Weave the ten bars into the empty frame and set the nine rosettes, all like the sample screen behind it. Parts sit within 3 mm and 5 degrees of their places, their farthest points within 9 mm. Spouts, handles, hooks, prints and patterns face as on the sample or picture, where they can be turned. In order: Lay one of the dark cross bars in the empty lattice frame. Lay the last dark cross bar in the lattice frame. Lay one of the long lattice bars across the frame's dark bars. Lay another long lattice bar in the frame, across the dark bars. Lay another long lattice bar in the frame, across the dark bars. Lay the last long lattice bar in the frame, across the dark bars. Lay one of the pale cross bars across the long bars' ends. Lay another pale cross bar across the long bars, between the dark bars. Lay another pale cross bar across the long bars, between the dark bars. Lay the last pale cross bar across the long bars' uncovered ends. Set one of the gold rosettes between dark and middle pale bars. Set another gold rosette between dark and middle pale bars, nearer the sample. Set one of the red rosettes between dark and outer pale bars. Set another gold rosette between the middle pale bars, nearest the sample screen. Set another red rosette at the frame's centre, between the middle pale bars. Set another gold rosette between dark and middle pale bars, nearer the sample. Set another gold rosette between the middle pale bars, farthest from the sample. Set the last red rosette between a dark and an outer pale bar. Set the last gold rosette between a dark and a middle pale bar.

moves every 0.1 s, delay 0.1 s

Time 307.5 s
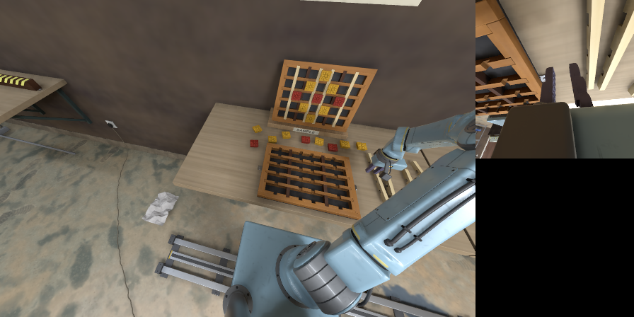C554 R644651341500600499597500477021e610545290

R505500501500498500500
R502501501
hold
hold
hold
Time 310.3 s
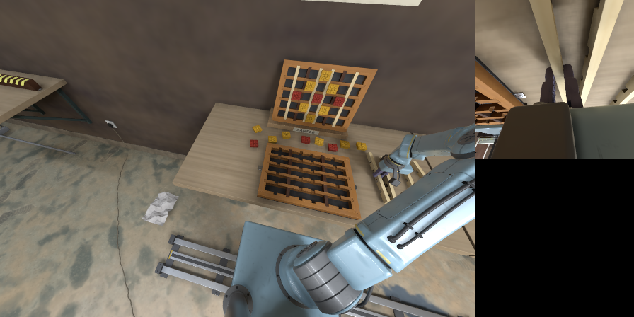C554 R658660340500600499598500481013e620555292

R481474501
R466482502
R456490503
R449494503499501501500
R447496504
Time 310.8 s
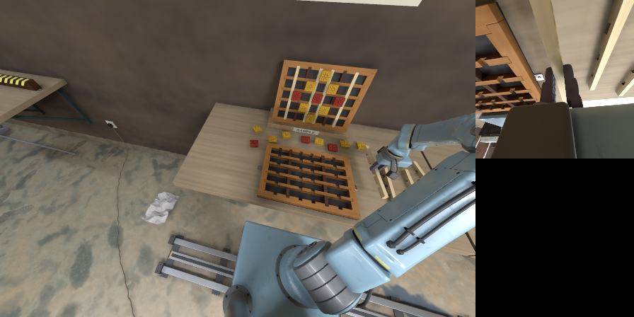C554 R641648342500600499598500481013e607542290

R447496504499501500500
R447497504
R447498504499501501500
R448498504
R448499504
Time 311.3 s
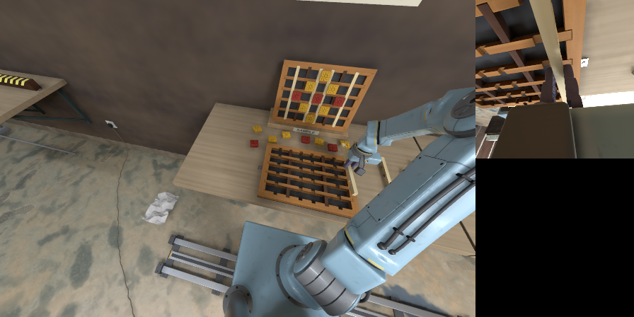C554 R612646344499600497598500479013e592534293

R446500504499501500500
R447500504
R447501504
R447502504500501501500
R447503504
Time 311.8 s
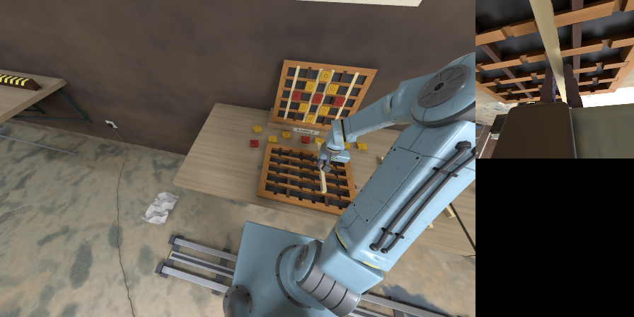C554 R586646345500600496598499478013e579531296

R448503504499501501500
R447504504e478502510
R449505504e478503511
R455504503499501500500e479503510
R462504503e482503509
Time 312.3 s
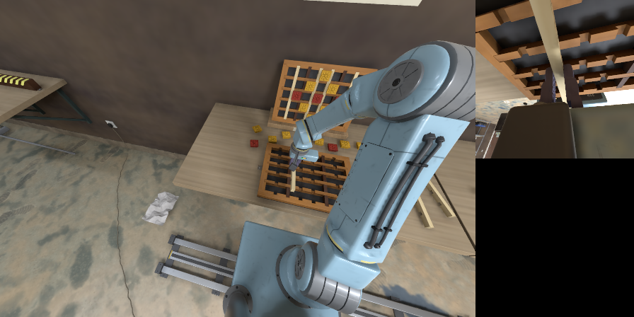C554 R554649347499600495597500476013e564532303

R475507502e488504509
R487509501e493505509
R495508501e497504507
R499505500e499503504
R500502500e500501501
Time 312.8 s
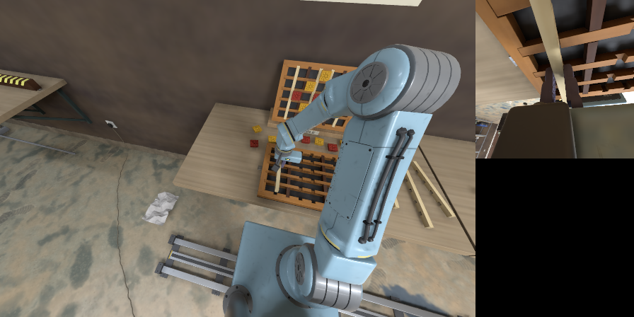C554 R544652348499600494597500476013e560534307

hold
hold
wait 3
R501502499
R501504498499500500500
R500505498
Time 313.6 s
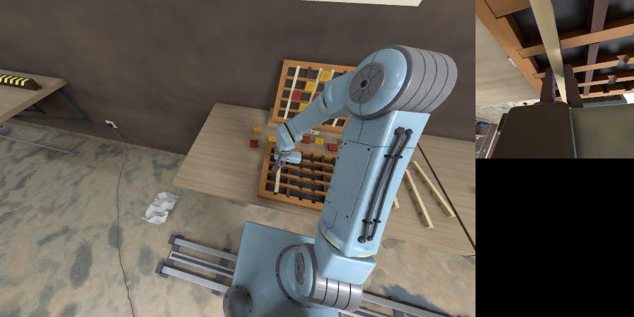C554 R545653348499600495597500476013e560534307

R500505499
R501504501
R501502502
R500504502501500500500
R500507501502500500500
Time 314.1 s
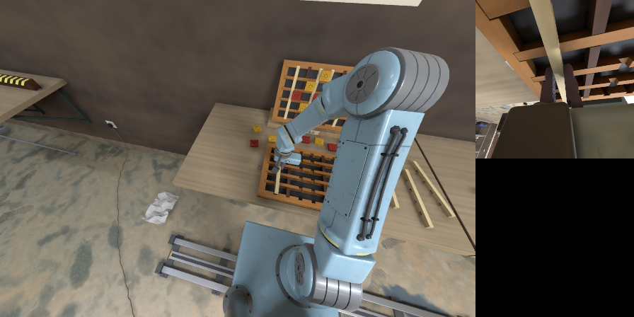C554 R545655348499600494597500476013e560535309

R500509500502500500500
R500510499501500500500
R500511499501500500500
R500511499502500499500
R500511500
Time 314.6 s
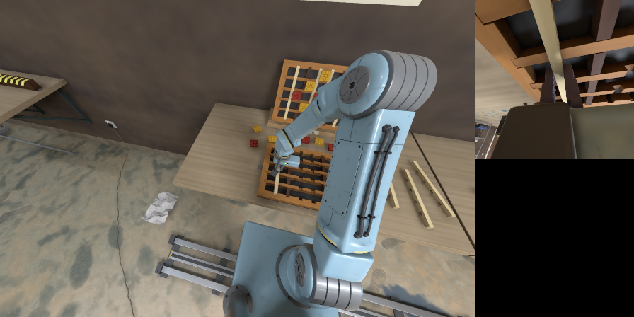C554 R545660348499600498597500476013e558537312

R500510500
R500508499
R500507499
R500504499
R500501499
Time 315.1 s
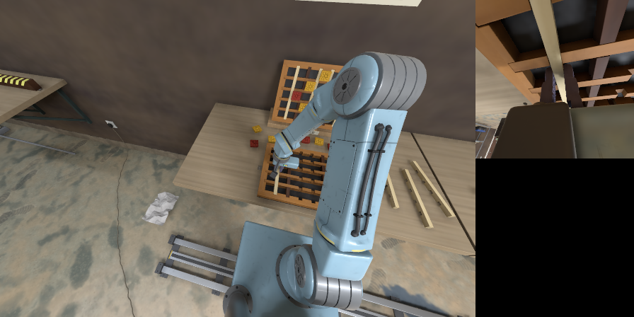C554 R545661348500600499597499476013e557537312

R500500499
hold
hold
R500500499500500500510
R500500499500500500508
hold
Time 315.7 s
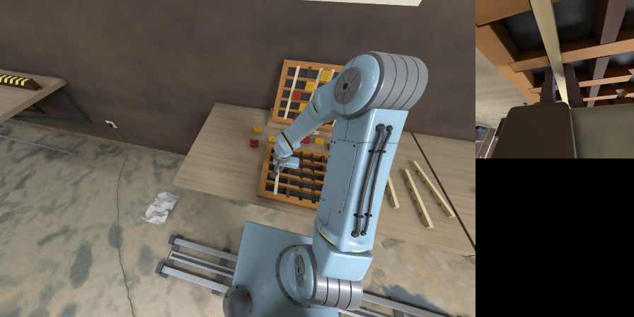C554 R545661348500600499597500476021e557537312

hold
R500500500
R499499501
R498496501
R498491500
R501485500
R505477500
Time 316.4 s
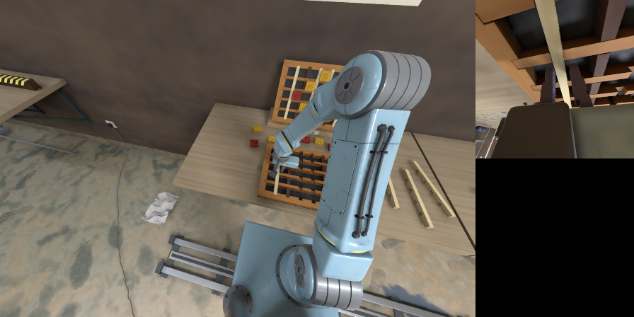C554 R544658348500600499597500476021e557535309

R515477499
R528484497
R541492496
R548495495500501500500
R551496494
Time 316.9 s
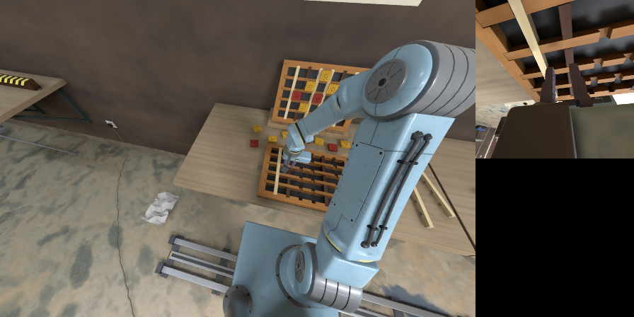C554 R556650347500600499597500476021e564531302

R551496495
R551497495500501500500
R552498495
R551498495
R550499495
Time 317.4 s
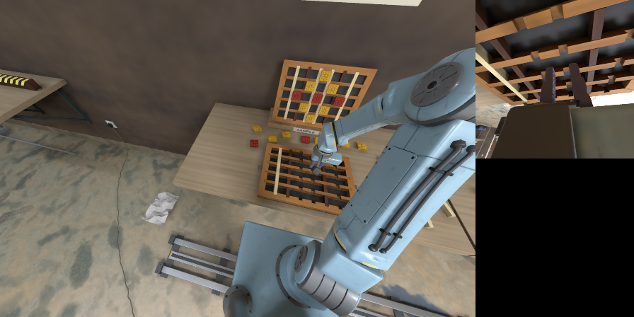C554 R587648344499600499597500474021e582531295

R552500494500501499500
R552501494
R552501495
R551502495500501500500
R551502495e530513493
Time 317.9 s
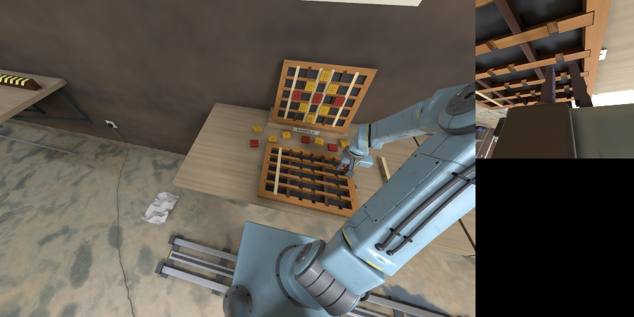C554 R615648341500600500596500473021e596536291

R551503495
R551504495
R550505495500501500500
R546504495
R540504496
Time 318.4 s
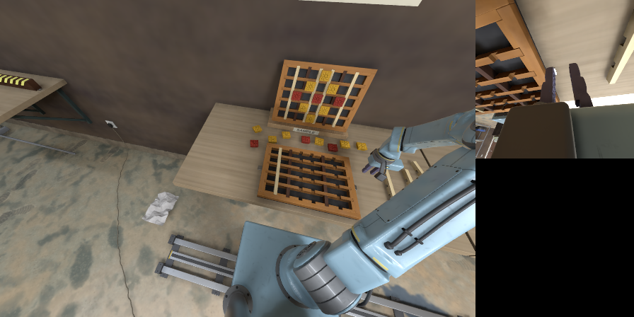C554 R641650339499600500596501472021e609543289

R531503497
R522503498
R513501499
R507500499
R503500500
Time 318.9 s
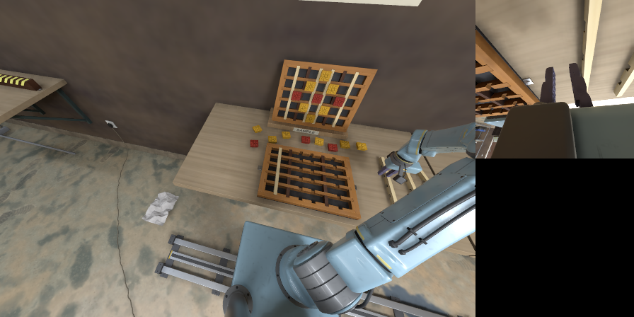C554 R656651337499600500596501472021e617549287

R501500500
hold
R500500500
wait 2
R506503499
R514506498
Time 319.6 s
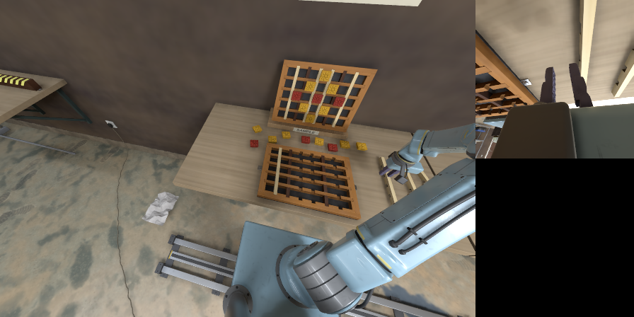C554 R657651337499600500596500472021e617549287

R524511496
R528515495
R519519496
R508519499
R502514500
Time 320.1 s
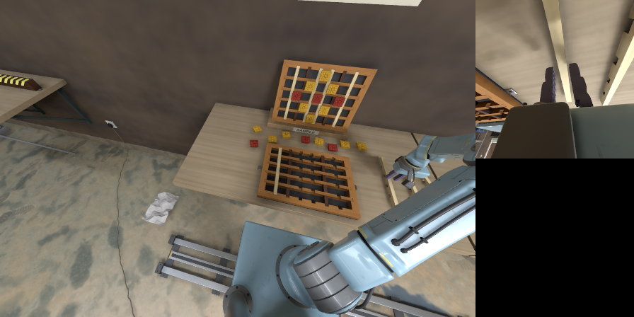C554 R667658335499600500596501472021e624557288

R500508500
R499504500
hold
R500501500
R500500500500500499479
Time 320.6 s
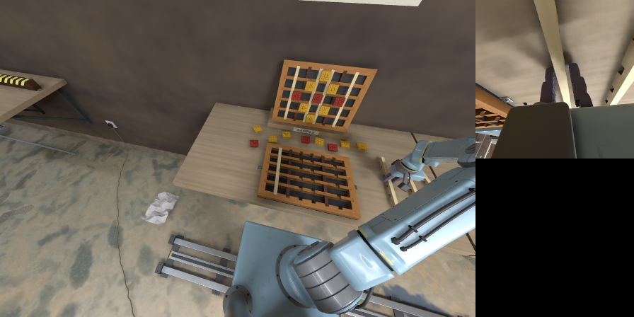C554 R668663335499600500596501472021e625559289

hold
R500500501500500500500
hold
hold
hold
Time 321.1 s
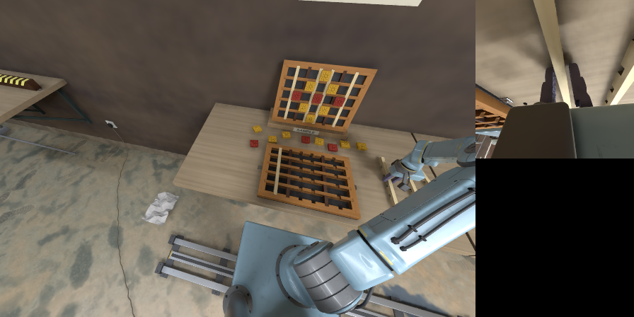C554 R668663336500600500596500472014e625559289

hold
hold
R500499500
R500494500
R500488500
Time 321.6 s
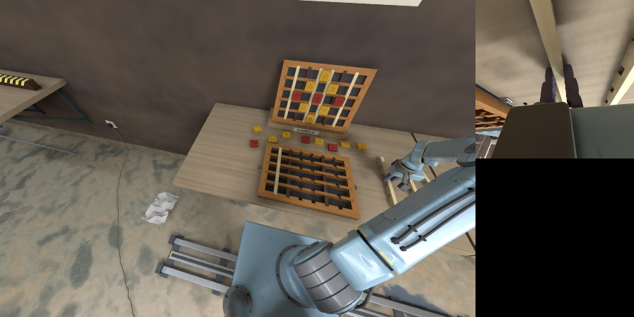C554 R668662336500600500596500472013e625559289

R498478500
R494471500
R481473501
R468481502
R457488503499499500500e478478498
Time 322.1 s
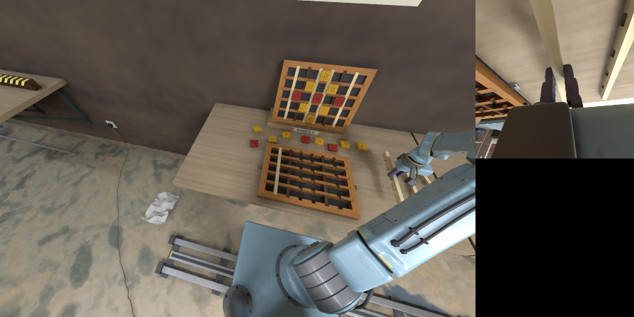C554 R664651336500600500596500472013e620552287

R451493503
R449496503499500501500
R448496503499499501500
R448497503499499501500
R448498503
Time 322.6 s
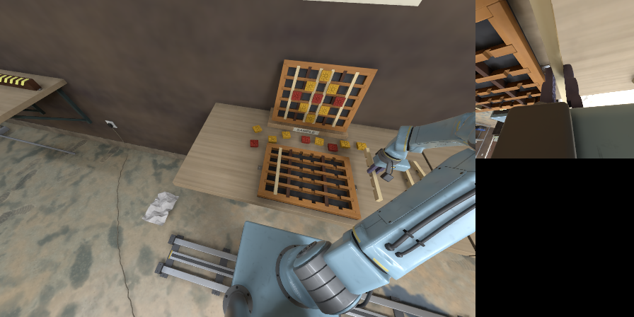C554 R635646337500600498596500473013e603538288

R448499504
R448500504499499500500
R448501503
R449501503499499501500
R449502503
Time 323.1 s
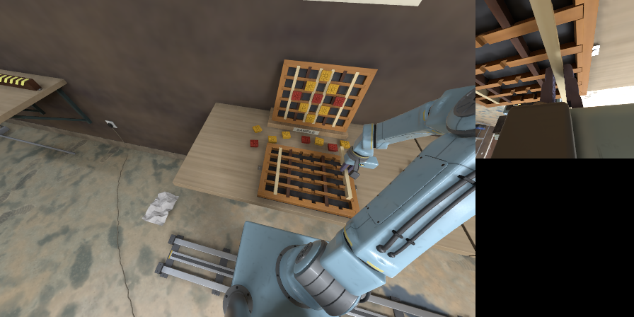C554 R606646339500600497597500474013e589532291

R449503504499499501500
R449504504
R451505503
R457505502499500500500
R464504502
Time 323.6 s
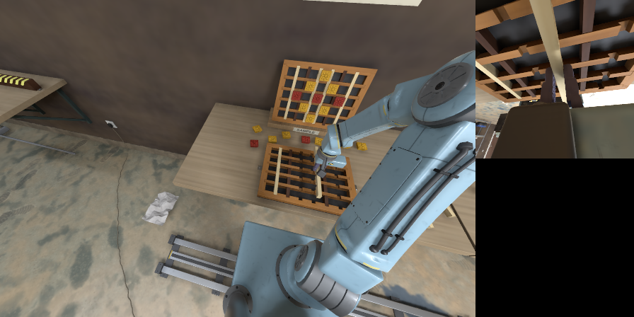C554 R579649341499600495597500475013e576530297

R477506502500499501500
R487509501500499501500e500505508
R495508500e503505507
R499505500
hold
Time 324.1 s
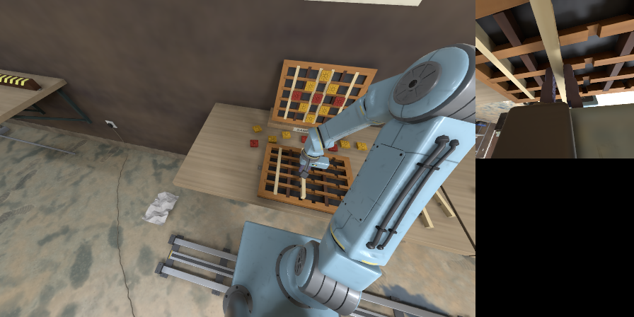C554 R570652341498600494597500476013e574532300

hold
hold
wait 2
R501503501
R501506501499500500500
R500506501
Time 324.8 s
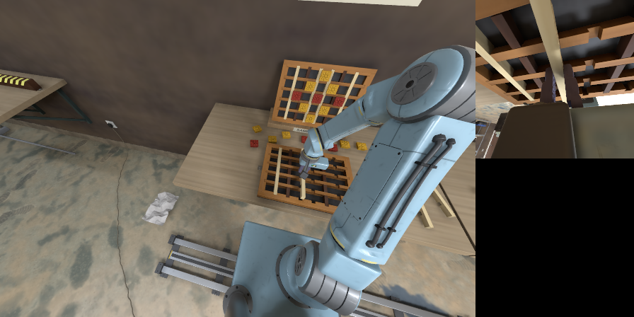C554 R570654341498600494597500476013e574532301

R500505501
R500503501
R500502502
R500505502501500500500
R500508501502500500500
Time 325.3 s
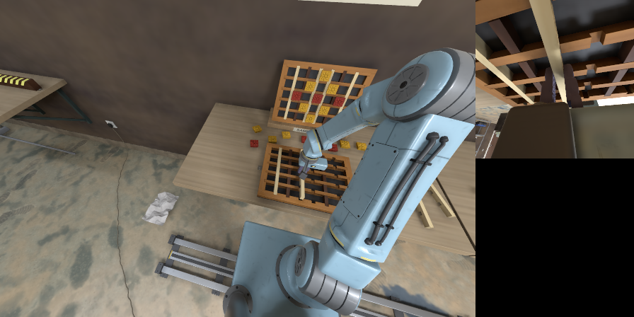C554 R570656342499600495597500476013e574534304

R500509499502500500500
R500510499
R500510500501500499500
R500511500
R500510499501500500500
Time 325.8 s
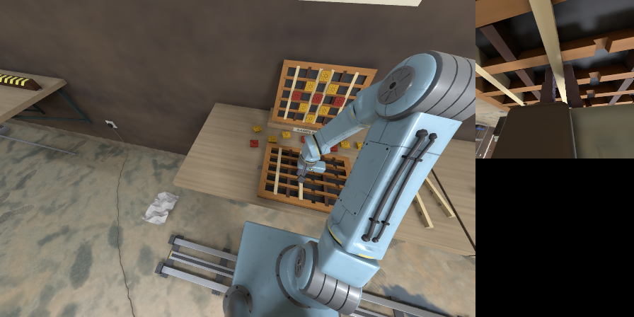C554 R570660342500600498597500476013e573535306

R500510499
R500508499
hold
R500504499
R500501499
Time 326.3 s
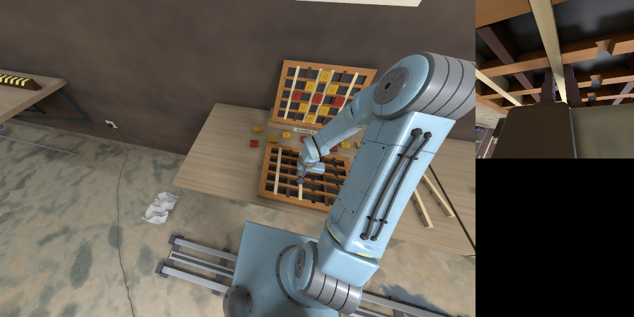C554 R570661342500600499597500476013e573536307

hold
R500500499
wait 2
R500500499499500500510
R500500499499500500508
hold
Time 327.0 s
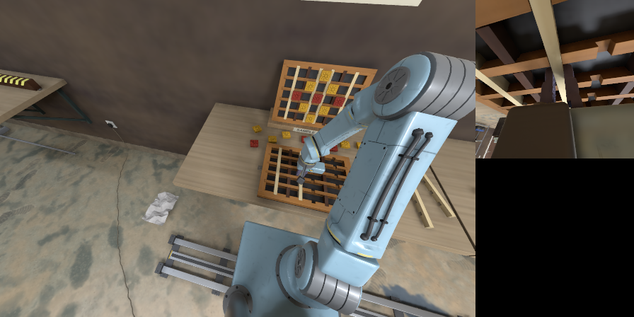C554 R570661342500600499597500476015e573536307

R500500500500500500500
hold
R498500501
R498497501
R499492500
R501485500
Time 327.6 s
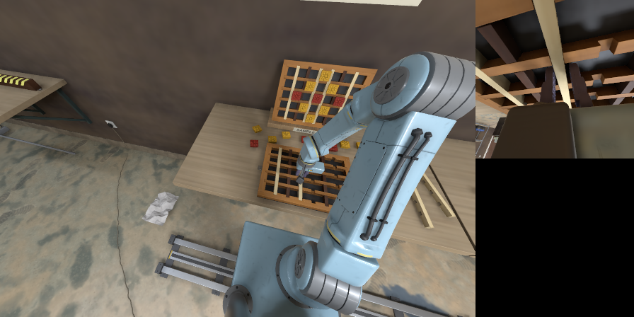C554 R569661342500600499597500476021e573536307

R504477499
R513476497
R525483494
R537491492
R545495490
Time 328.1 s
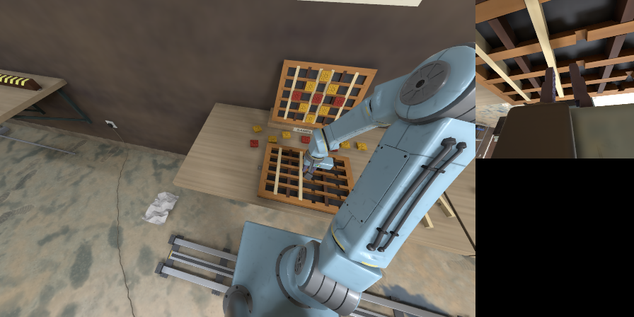C554 R575651341500600499597500476021e575530297

R548496489
R549496489
R549497489
R549498489
R549498489
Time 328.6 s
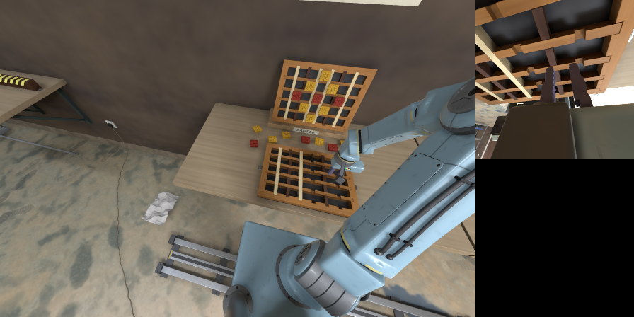C554 R604648334499600499597501476021e591531288

R549499488500500499500
R550500488e526508487
R550501489
R549501489
R549502489
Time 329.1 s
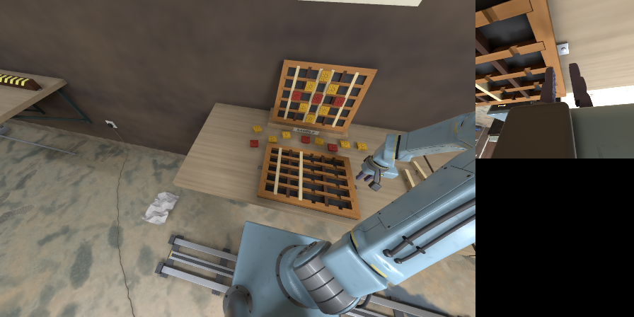C554 R631648328500600499597500476021e605536281

R549502488
R549503488
R548504489
R548505490
R545505490
